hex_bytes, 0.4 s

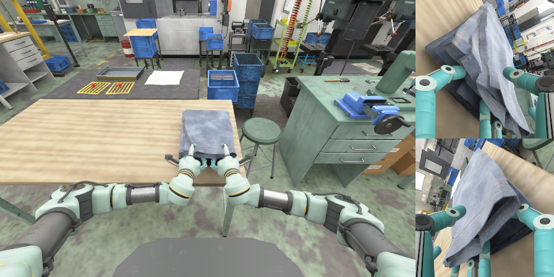R 68 556 492, -13 31 94, 5 95 -31, 63, tips 0 -39 147, 35 20 147, -34 19 146. L -58 556 491, 13 31 94, 4 -95 30, 62, tips 0 38 147, 34 -20 147, -34 -19 147. Base. Head 0 43. Camera 642, 0 68 73, 100 0 0

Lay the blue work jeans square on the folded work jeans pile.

7FA82377B8008008008F68008008008008008008008008007FD7D677C80080080090A8008008008008008007FF7F07FF800800800800800
